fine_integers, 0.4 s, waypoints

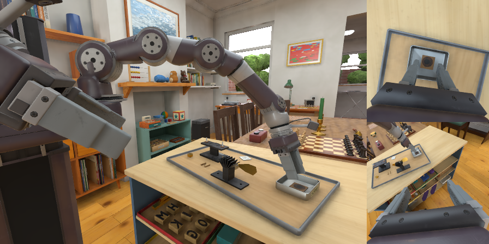R 372 52 277, 36 70 -62, 88 -47 -3, 94. L 515 560 58, 38 -8 -92, -19 -98 0, 46. Base. Camera 586 -56 326, -65 74 -18, 76 65 -3
37182,5242,27701,-21239,-12490,-10110,9400,51477,55968,5767,30277,-2967,6068,4606,0,0,0

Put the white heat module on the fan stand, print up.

37198,5251,27693,-21227,-12480,-10122,9400,41805,61692,5985,30976,4412,5102,5206,3,-23,-1
